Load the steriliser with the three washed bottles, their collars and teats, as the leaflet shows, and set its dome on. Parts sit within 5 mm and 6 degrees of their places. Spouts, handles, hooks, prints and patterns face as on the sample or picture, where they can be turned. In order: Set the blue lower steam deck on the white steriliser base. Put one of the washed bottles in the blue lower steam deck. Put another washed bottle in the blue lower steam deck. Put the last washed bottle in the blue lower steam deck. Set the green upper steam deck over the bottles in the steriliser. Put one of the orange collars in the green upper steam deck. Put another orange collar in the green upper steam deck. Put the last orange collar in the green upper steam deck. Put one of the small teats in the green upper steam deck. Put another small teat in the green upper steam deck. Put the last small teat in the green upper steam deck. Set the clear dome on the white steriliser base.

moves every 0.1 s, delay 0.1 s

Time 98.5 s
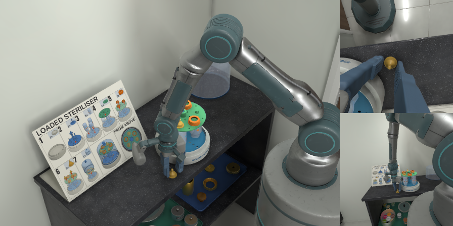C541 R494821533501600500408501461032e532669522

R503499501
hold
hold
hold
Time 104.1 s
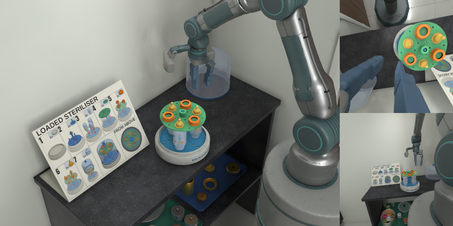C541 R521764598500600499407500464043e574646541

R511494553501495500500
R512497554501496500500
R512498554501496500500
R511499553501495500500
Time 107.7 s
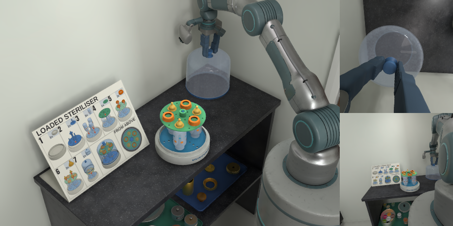C541 R534780667500600499416500445029e571687584

hold
hold
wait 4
R500497499
hold
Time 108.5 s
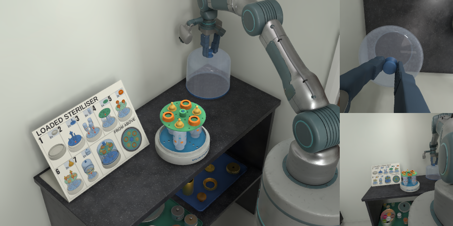C541 R534780667500600499416500445029e571687584

R501497498
R501497498
R501496498
R500489498
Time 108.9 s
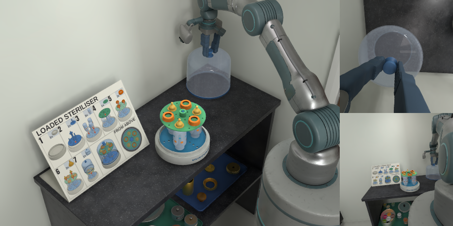C541 R534780667500600499416500445029e571687584

R500480496
R498467491
R496458485
R494453478
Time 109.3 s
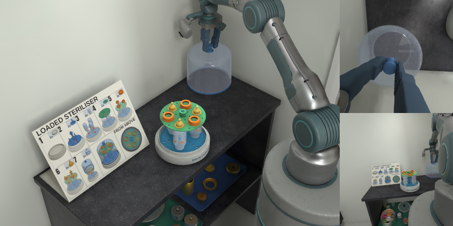C541 R533770665500600499416500445028e572683582

R492455471
R491459465
R490462462
R489466459
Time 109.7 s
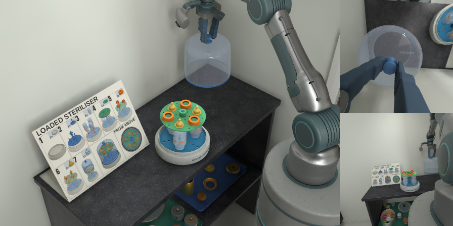C541 R530753653500600500416500445028e573669571

R488469457
R487471456
R487473455500500500500
R487475453
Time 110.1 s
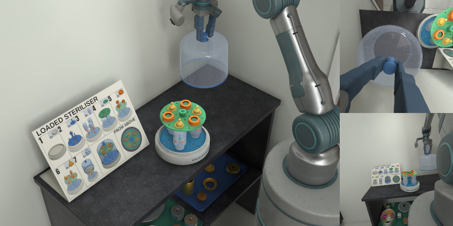C541 R524739632500600500416500445028e574653554

R486477452
R486478453
R486479453
R486480452500500500500
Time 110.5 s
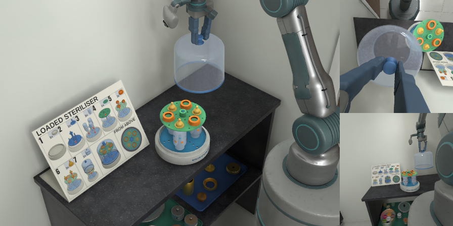C541 R518730613500600500416500446028e576645540

R485481451
R485483451
R485484451
R485487451
